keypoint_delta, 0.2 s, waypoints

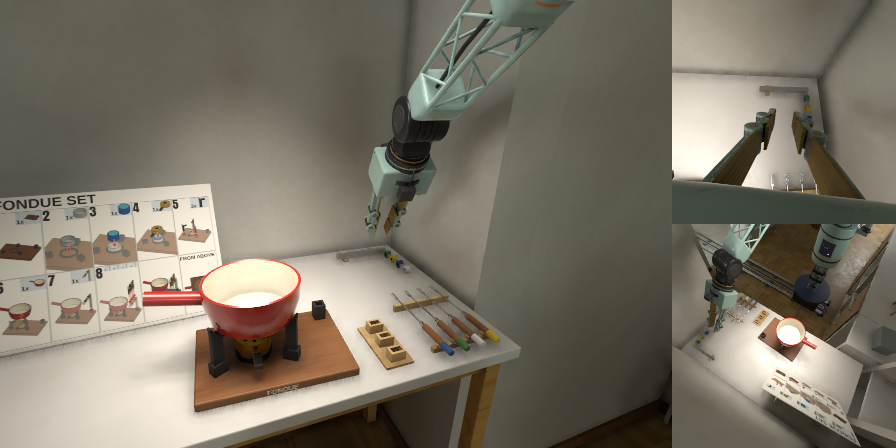R 126 325 888, -10 84 54, 97 -3 23, 34. Camera 1200, 1 34 94, 100 -3 0

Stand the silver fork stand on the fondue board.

R549523531492487514491486518
